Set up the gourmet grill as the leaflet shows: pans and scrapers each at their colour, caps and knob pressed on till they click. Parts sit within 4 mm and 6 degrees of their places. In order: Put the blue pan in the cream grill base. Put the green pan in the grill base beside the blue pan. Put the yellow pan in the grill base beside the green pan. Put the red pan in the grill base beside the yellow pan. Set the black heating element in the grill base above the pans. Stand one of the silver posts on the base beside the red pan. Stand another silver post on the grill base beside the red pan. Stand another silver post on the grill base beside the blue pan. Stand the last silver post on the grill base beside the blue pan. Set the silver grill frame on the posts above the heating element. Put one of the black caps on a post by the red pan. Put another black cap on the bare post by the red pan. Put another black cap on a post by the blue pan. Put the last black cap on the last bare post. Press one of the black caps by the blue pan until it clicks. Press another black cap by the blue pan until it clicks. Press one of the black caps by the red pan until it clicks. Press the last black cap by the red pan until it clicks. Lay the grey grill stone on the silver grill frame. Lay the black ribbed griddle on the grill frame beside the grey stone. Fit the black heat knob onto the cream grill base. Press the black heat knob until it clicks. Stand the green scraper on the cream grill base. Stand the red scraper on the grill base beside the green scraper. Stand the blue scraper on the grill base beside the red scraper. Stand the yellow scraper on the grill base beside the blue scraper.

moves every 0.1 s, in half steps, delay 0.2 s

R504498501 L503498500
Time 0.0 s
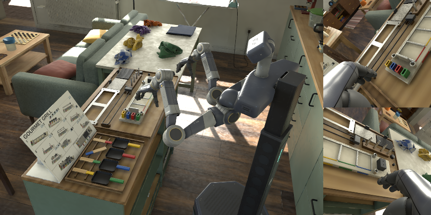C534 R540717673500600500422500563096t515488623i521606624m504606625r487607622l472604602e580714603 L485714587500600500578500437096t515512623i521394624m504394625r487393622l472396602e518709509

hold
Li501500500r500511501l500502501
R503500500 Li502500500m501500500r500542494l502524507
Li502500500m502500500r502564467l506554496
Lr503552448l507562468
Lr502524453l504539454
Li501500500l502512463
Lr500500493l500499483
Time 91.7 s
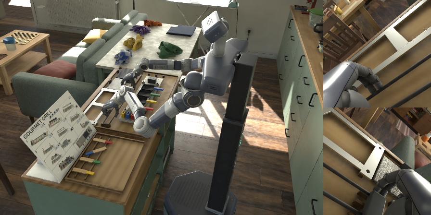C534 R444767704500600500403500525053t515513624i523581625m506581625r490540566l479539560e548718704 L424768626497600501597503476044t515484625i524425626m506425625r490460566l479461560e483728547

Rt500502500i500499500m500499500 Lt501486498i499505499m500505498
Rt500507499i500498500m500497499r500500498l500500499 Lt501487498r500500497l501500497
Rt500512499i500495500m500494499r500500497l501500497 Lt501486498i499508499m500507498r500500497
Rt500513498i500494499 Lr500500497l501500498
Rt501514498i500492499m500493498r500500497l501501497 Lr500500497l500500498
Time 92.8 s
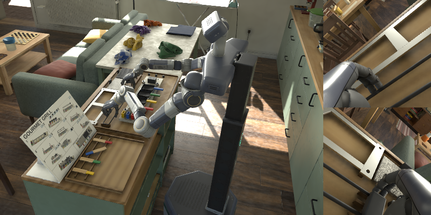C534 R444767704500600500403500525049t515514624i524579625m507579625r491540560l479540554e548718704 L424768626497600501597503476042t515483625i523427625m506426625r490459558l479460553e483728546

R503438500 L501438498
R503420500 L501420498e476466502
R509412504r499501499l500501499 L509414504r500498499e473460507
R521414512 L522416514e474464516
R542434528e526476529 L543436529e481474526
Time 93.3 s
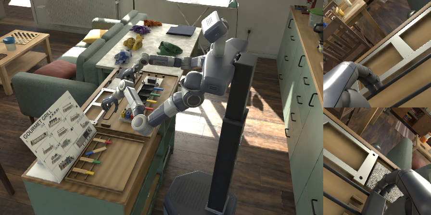C534 R444755704500600500403500525049t515514624i524578625m507579625r491541557l479541552e547714707 L424756626497600501597503476042t515483625i524426626m506426625r490458556l478459551e480723547

R566464545r500502499e552496530 L565464547e490488537
R582490557e570514526 L581490559e499500546
R587506560e576522518 L586504562e505506551
R585512559e577522513 L587510560e507506555
R585514556498500499500e576522508 L585514559e509506559
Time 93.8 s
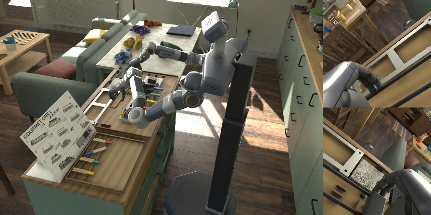C534 R459742716500600500403500525049t515514624i524578625m507579625r490543556l478541551e563712715 L440743637497600501597503476042t515483625i524426626m506426625r490457556l478459551e476718557

R583514555e570522502 L582516557e512504558
R580516553e567520496 L579516555e515504558
R562522540e552518493 L563522543e516508546
R535534520 L535534523e515514521
R512530504 L513532507e509512504
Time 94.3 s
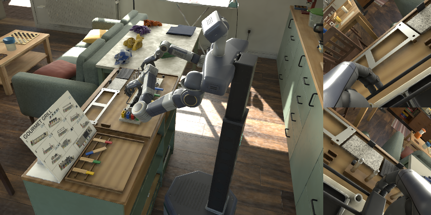C534 R480746731500600500403500525049t515514624i524578625m507579625r490543556l478541551e580717715 L460747652497600501597503476042t515483625i524427626m506426625r490457556l478459551e479720570

R501514496 L501514498
hold
L502498497
hold
R500500497 L501502498
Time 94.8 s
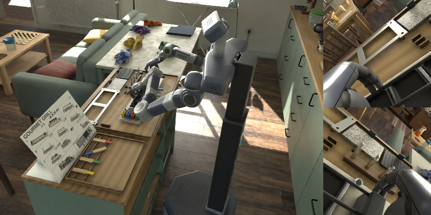C534 R484752734500600500403500525049t515514624i523578625m507579625r490543556l478541551e584720714 L465753655497600501597503476042t515483624i524427626m506426625r490457556l478459551e481722573

R498506496502500501500 L497510498502502501500
R499510494 L497514498
R501510496 L500512497
R500510497 L501512498
R501516498 L501516498
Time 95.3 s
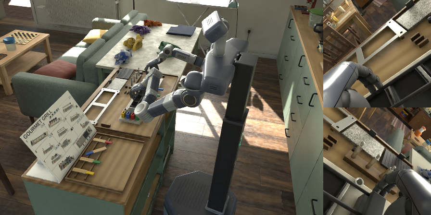C534 R484754734500600500403500525049t515514624i523578625m507579625r490543556l478541551e584722713 L464755655497600501597503475042t515483624i524427626m506426625r490457556l478459551e482723572

R502514497 L501514498
hold
R501500496 Lt503486498
hold
hold
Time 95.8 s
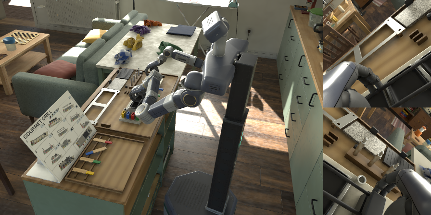C534 R484757734500600500403500525049t515514624i523579625m507579625r490543556l478541551e584723712 L464758656497600501597504475041t515483624i524427626m506426625r490457556l478459551e483724571

Rt501507500i500496500m500496500 Lt501493499i499504499m500503499
Rt501500500i500500501m500499500 Lt499500500i500500501m500500501
Rt500498500i500502500m500502500 Lt500501500i500498500m500498500
Rt500498500i500503500m500503500 Lt500502500i500497500m500497500
Rt500497500i500504500m500504500 Lt500504500i500496500m500496500
Rt500494500i500507500m500507500r500499502l500499501 Lt500507500i500491500m500492500r500501502l500501501
Rr500500504l501497503 Lt500509500i500489500m500490500r500504503l501503503
Rr500499504l500498505 Lt500506500m500492500r500501505l501502505
